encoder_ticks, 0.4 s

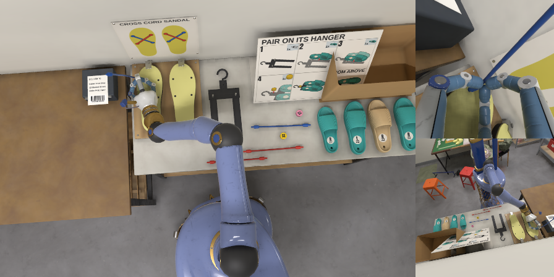R joints 21 85 46 88 -1 -60 15, 772 101 826, 97 1 -24, 12 -88 45, 3, tips 0 -12 133, 8 6 133, -7 4 132. Torso joints 538. Base. Camera 230 20 2160, 16 -6 -98, -37 -93 -1
2286,3011,2575,3055,2041,1368,2214,3,0,-12,133,8,6,133,-7,4,132,538,0,0,2048

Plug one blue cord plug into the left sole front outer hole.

2284,3005,2575,3046,2089,1413,2165,0,0,-10,131,6,3,131,-5,3,131,538,0,0,2048
